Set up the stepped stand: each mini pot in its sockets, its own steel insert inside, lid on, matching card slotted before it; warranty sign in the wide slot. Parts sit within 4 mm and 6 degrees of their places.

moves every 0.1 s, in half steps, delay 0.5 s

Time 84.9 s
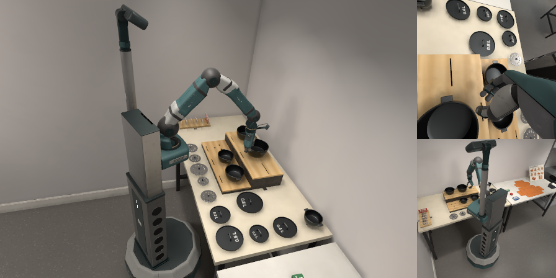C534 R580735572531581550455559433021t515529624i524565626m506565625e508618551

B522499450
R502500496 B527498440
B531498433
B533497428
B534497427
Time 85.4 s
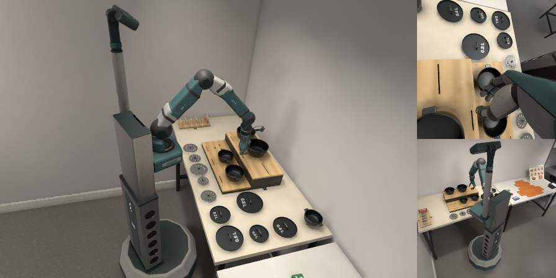C534 R575735566532581549454559433021t515529624i524565626m506565625e503618546

B533497429
B531498436
R500500500 B527498445
B522499455
B515499467
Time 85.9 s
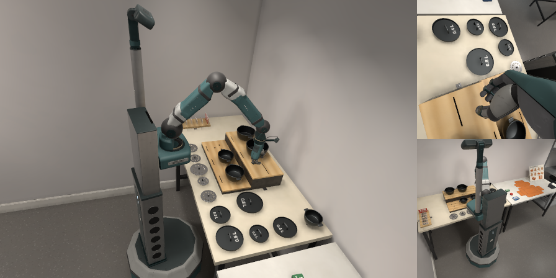C534 R594735541542581541441559445021t515529624i524565626m506565625e519618538

R498498502 B508499482
B503499490
R498498504 B501499482
R500500500 B501499464
B502499448
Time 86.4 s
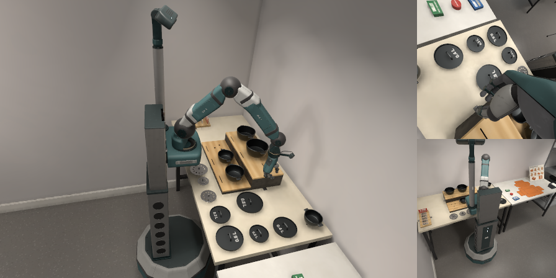C534 R607735513550581530430559460021t515529624i524565626m506565625e533618527

B503499440
R498500498 B503499440
B502499449
R500500500 B501499463
B500499482
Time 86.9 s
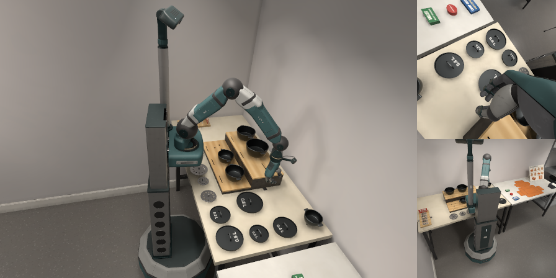C534 R607735502553581526427559466021t515529624i524565626m506565625e535618522

hold
R502500504
hold
R500500500
hold
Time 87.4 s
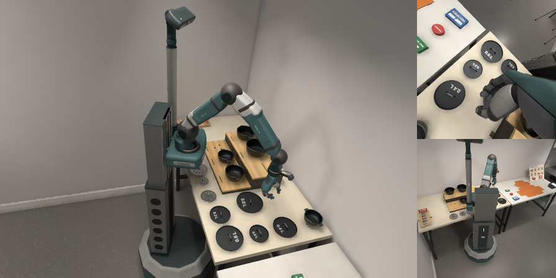C534 R599735476557581516422559481021t515529624i524565626m506565625e532618509

hold
R522512500 B500500500
R546528499
R570542499
R582550498
